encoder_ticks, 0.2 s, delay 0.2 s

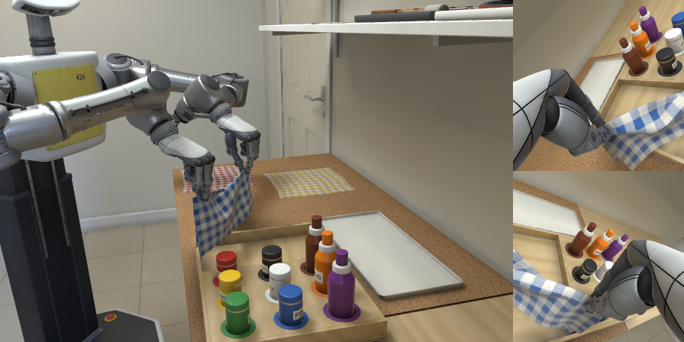R joints 71 53 -59 112 -133 86 -106, 623 -127 205, 8 -1 -100, 99 -6 9, 0, tips 17 44 135, 18 56 136, 7 49 68, -11 46 60. L joints 67 45 -69 122 36 -88 85, 635 70 207, 8 0 -100, -99 6 -8, 0, tips 17 -43 134, 18 -58 135, 7 -48 68, -11 -46 60. Torso joints 733. Base. Camera 1138 -917 568, -41 86 -32, 91 42 -4
2852,2652,1374,3323,533,3022,841,0,17,44,135,18,56,136,7,49,68,-11,46,60,2812,2565,1263,3442,2459,1050,3018,0,17,-43,134,18,-58,135,7,-48,68,-11,-46,60,733,0,0,2048

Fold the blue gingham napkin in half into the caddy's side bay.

2852,2652,1373,3323,533,3024,842,0,22,81,118,25,21,117,7,48,68,-11,46,60,2811,2565,1263,3443,2458,1051,3019,0,20,-73,119,24,-28,119,7,-48,68,-11,-46,60,733,4,7,2015
